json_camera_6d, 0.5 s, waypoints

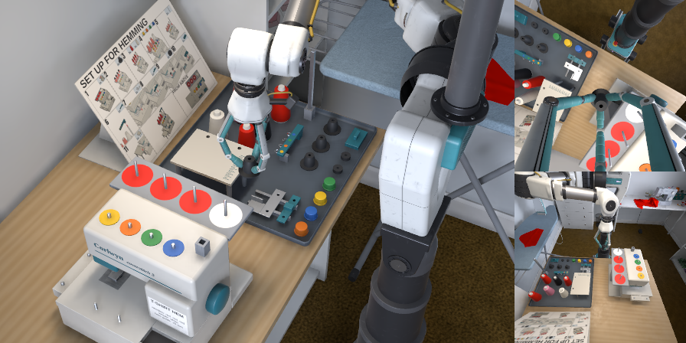R -15 -19 1648, 0 68 73, -50 63 -59, 22, tips 0 -16 199, 15 9 199, -16 9 199. Base. Camera 2243, 0 -69 -72
{"arm": {"position": [-0.015, -0.019, 1.648], "rotation": [0.868, 0.364, -0.338, -0.496, 0.633, -0.594], "gripper": 0.022, "thumb": [0.000, -0.016, 0.199], "index": [0.015, 0.009, 0.199], "middle": [-0.016, 0.009, 0.199]}, "base": [0.000, 0.000, 0.000]}

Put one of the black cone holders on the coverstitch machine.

{"arm": {"position": [-0.065, 0.029, 1.556], "rotation": [0.864, 0.365, -0.347, -0.504, 0.624, -0.597], "gripper": 0.007, "thumb": [0.000, -0.007, 0.195], "index": [0.003, 0.001, 0.194], "middle": [-0.002, 0.001, 0.194]}, "base": [0.000, 0.000, 0.000]}
